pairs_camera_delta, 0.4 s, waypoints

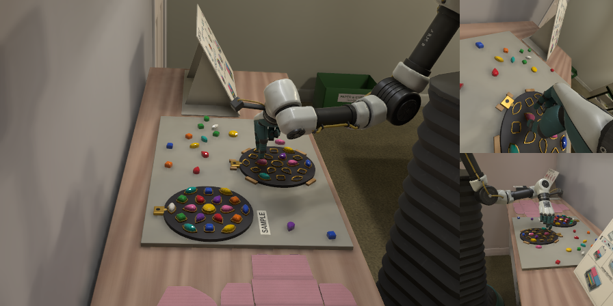R 80 -8 1351, -6 87 48, -12 -49 87, 13, tips 15 27 125, 15 67 125, 6 44 74, -10 40 66, -21 39 60. Base. Camera 1510, 6 -87 -49

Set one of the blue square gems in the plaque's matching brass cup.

position x=+0 y=+0 z=+0 thumb thumb_x=+0 thumb_y=+0 thumb_z=+0 index index_x=+0 index_y=+0 index_z=+0 middle middle_x=+0 middle_y=+0 middle_z=+0 ring ring_x=+0 ring_y=+0 ring_z=+0 little little_x=+0 little_y=+0 little_z=+0 | base forward=-33 left=-67 turn_left=+9.4
